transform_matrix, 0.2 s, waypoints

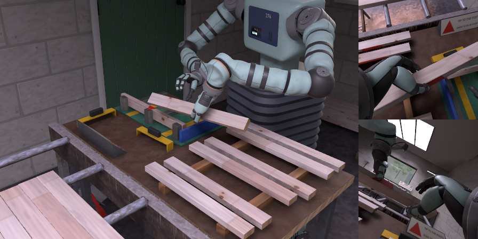R 484 73 184, 64 57 -52, 57 11 81, 47, tips 12 10 104, 18 69 105, 4 69 105. L 495 203 168, -31 -66 -69, -68 -35 64, 35, tips 15 -14 105, 19 -62 105, 4 -62 105. Base. Camera 1069 1177 705, -41 -80 -45, -89 45 1
right matrix: -0.516 0.572 0.638 0.484 0.818 0.107 0.565 0.073 0.255 0.813 -0.523 0.184; gripper: 0.047; thumb: 0.012 0.010 0.104; index: 0.018 0.069 0.105; middle: 0.004 0.069 0.105
left matrix: 0.663 -0.683 -0.308 0.495 -0.666 -0.349 -0.659 0.203 0.342 0.642 -0.686 0.168; gripper: 0.035; thumb: 0.015 -0.014 0.105; index: 0.019 -0.062 0.105; middle: 0.004 -0.062 0.105
base: 0.000 0.000 0.000

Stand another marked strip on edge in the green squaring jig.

right matrix: -0.571 0.500 0.651 0.474 0.785 0.100 0.611 0.111 0.241 0.860 -0.449 0.199; thumb: 0.013 0.010 0.104
left matrix: 0.686 -0.644 -0.338 0.493 -0.651 -0.336 -0.680 0.184 0.324 0.687 -0.650 0.173; gripper: 0.021; thumb: 0.019 -0.055 0.087; index: 0.017 -0.036 0.095; middle: 0.003 -0.048 0.101
